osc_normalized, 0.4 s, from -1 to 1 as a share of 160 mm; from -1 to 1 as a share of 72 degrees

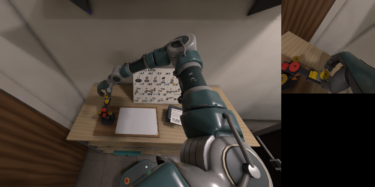R 598 -29 185, 5 6 -100, 63 77 7, 30, tips 15 25 124, 24 69 125, 6 70 125, -10 40 66, -21 39 59. Base. Head -29 50. Camera 122 -40 693, 56 -31 -77, -49 -87 0

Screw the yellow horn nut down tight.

[0.006, 0.003, -0.012, -0.001, -0.002, 0.348, 0.37, 0.000, 0.000, 0.000, 0.000, 0.000, 0.000, 0.000, 0.000, 0.000, 0.000, 0.000, 0.000, 0.003, -0.001, 0.007, 0.000, 0.000, 0.000, 0.000, 0.000]
